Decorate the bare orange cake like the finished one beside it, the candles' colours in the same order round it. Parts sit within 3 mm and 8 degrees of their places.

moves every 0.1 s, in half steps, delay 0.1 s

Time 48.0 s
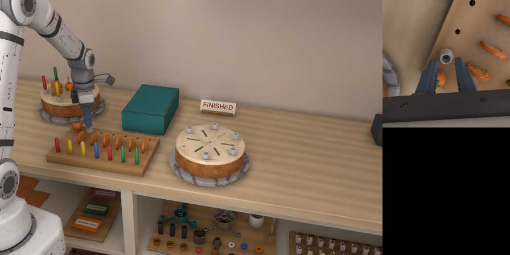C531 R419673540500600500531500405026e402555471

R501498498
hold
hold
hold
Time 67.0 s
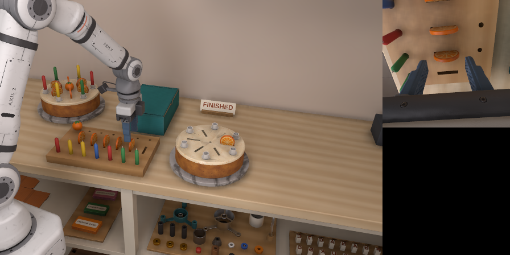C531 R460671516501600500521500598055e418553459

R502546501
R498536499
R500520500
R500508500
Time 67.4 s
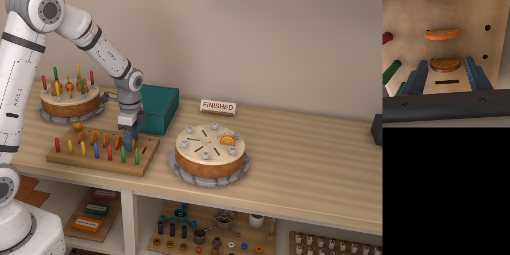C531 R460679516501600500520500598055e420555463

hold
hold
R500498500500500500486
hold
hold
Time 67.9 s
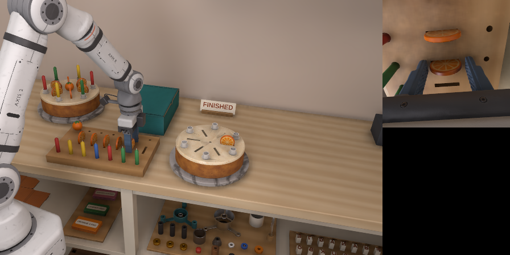C531 R460679516501600500520500598055e420556463

hold
hold
hold
R498496499
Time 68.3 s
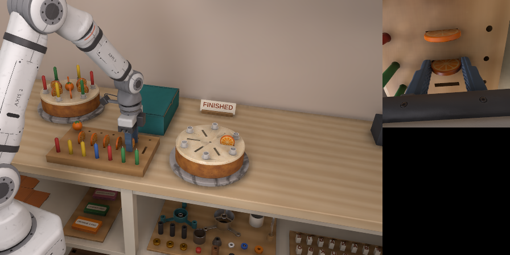C531 R460679516501600500520500598043e420556463

R498480499
R506458499500502500500
R527436500502510501500
R554426501500516500500
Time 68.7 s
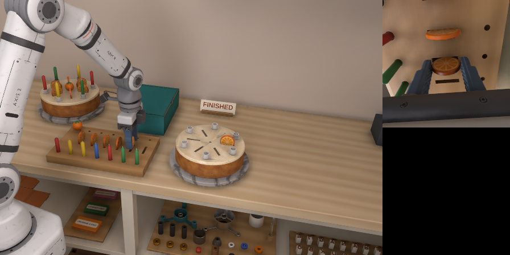C531 R461674516501600500521500598042e419554460

R583434502500522500500
R601446506500522500500
R614460505499524502500
R616468505500522500500
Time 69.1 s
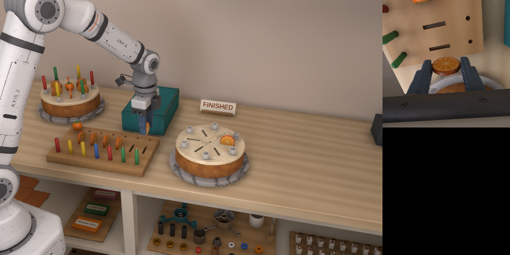C531 R478661517500600500535500594041e425555459

R616474505500522500500
R616478505501522498500
R619482504500524500500
R620488503498524499500
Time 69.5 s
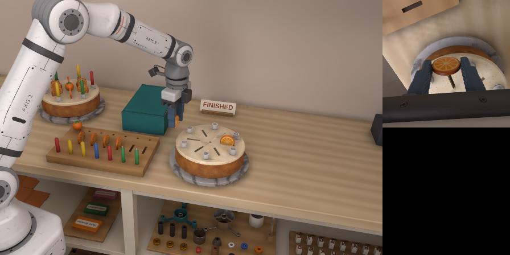C531 R501656517500600500550500587041e438563462

R619492504498522499500
R615498504501522498500
R598506503501518498500
R576514502501514498500
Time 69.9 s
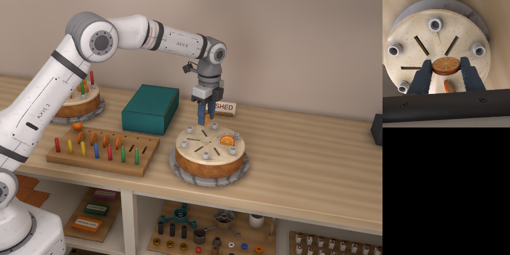C531 R525654518499600500563500578041e453577466

R543520502501508498500
R517524500
R500516500
R497506500498500499500
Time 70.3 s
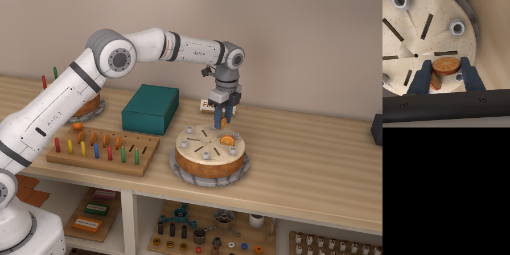C531 R533659518500600501567500575041e457582467

hold
hold
hold
R501508498
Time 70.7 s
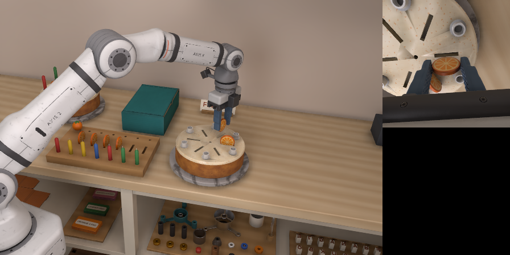C531 R532659518500600500567500574041e457582468

R501516498
R501522498
R500518500
R500516500
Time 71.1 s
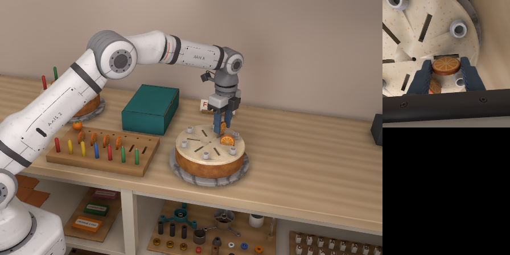C531 R533663518500600500567500574041e457583468

R500514500
R500514500
R500510500
R500508500
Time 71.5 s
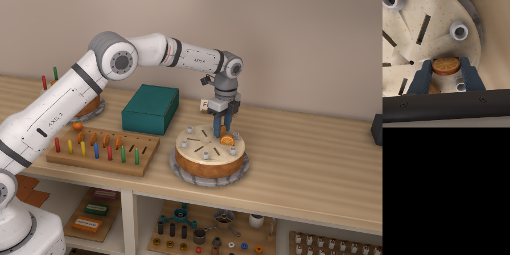C531 R533665518500600500567500575041e458584468

R500506500
hold
hold
R500500500500500500513
hold
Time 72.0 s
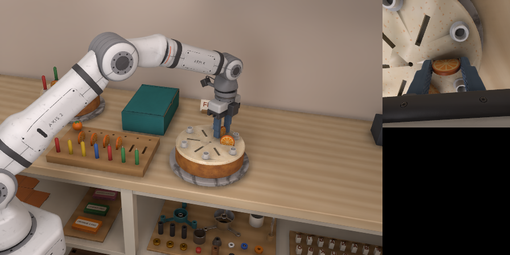C531 R533666518500600500567500575042e458584468

hold
hold
hold
hold
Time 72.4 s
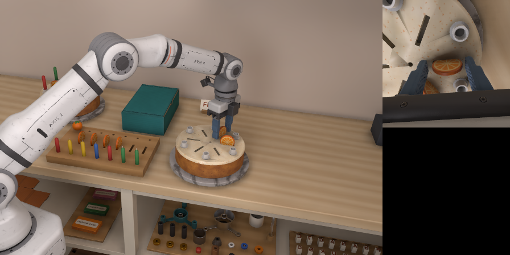C531 R533666518500600500567500575055e458584468

R498496499
R498478499
R500458500
R501438498
R496432499
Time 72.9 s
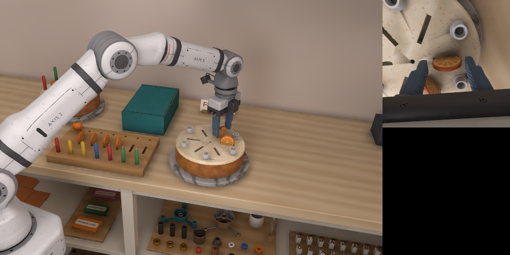C531 R533661518500600500567500575055e457582468

R471446498500496500500
R442468501500490500500
R410490500500484500500
R393500500500480500500
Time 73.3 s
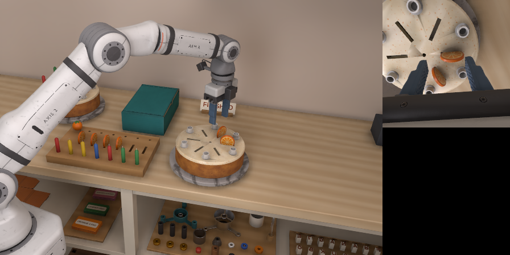C531 R525652518501600500563500577055e449573465

R381508498499478502500
R383510500499480502500
R383514500502480501500
R383516500502480501500
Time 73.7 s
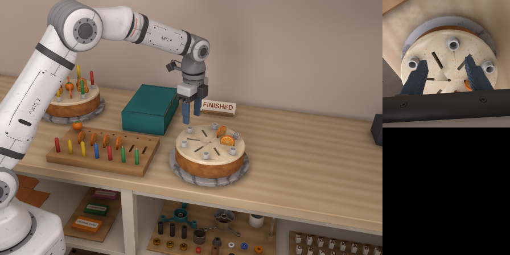C531 R502654518500600500552500586055e434561461

R381516498500480500500
R386518499499480502500
R386520499499478502500
R386524499499478502500
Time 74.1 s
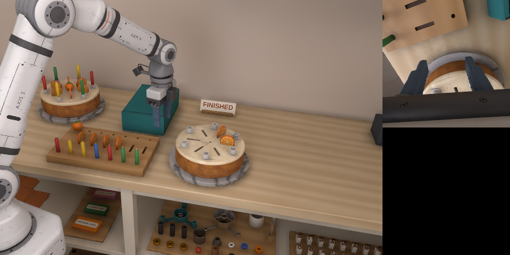C531 R479657518500600500539500592055e422554458

R387526500500480500500
R393528500502482501500
R408530499502484501500
R430530500499486502500
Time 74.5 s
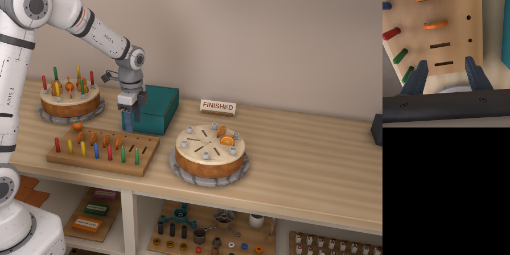C531 R456663518501600500526499597055e412550456

R460530500499492502500
R486528499
R500516500
hold
